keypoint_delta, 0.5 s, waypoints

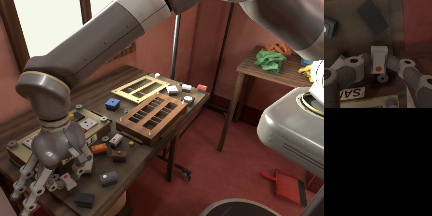R -215 489 366, -3 100 -2, -70 -4 -72, 18, tips 0 -21 175, 30 112 168, 0 21 177, -30 112 168. Camera 566, 4 57 82, 100 -7 0

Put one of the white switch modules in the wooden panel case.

R549458611496500484519501503t500517493i500497502m500473488r500497502
